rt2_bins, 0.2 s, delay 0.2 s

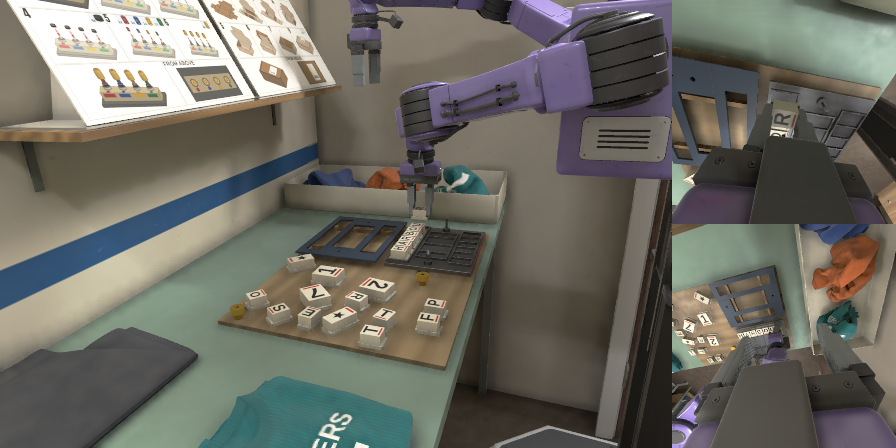R 597 -215 399, 0 0 -100, 0 -100 0, 94. L 439 -163 79, 0 0 -100, -100 -4 0, 33. Base. Camera 118 952 452, 43 -84 -33, -90 -44 -5

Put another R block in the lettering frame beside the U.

0 128 128 128 128 128 128 0 128 128 115 128 128 130 190 128 128 128
